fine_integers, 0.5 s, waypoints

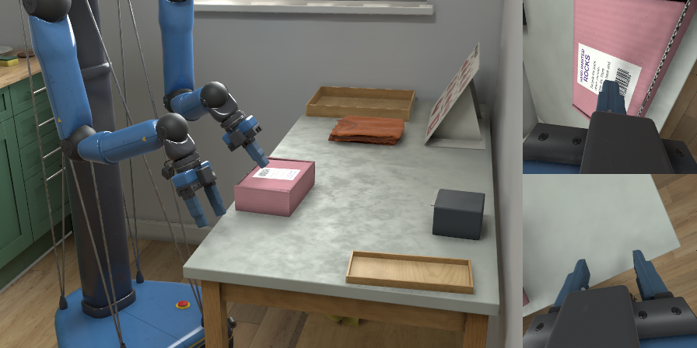R 534 -149 832, 43 6 -90, 15 -99 0, 62. L 448 149 858, 57 21 -79, -75 -27 -61, 0. Base. Camera 1614 -1221 1530, -61 71 -37, 77 64 -3
53445,-14869,83176,-30221,-2248,-6913,6191,44771,14861,85806,-20979,14710,-4938,0,0,0,0

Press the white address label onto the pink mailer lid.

53425,-14877,83223,-30216,-2246,-6916,6191,41540,13626,92128,-17683,12419,-7189,6025,-1,2,1
